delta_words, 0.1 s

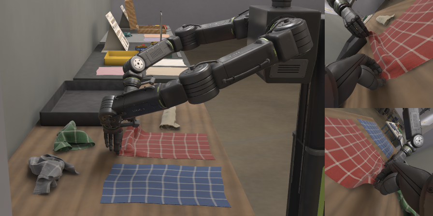R -107 502 1622, -11 99 0, 3 0 -100, 0, tips 14 37 102, 18 48 105, 3 47 105, -11 43 102, -23 45 92. L -143 558 1435, -1 100 4, 3 4 -100, 17, tips 14 -27 103, 17 -56 105, 3 -58 105, -11 -57 102, -23 -58 92. Base. Camera 570, 0 27 96, 100 -1 0

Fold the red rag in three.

R right 0t500511495i500491497m500496498r500500500l500500500 L right 2 down 2 away 3 tipaway 0 close 1t499497500i500502500m500501501r500504500l500504500 B500500500
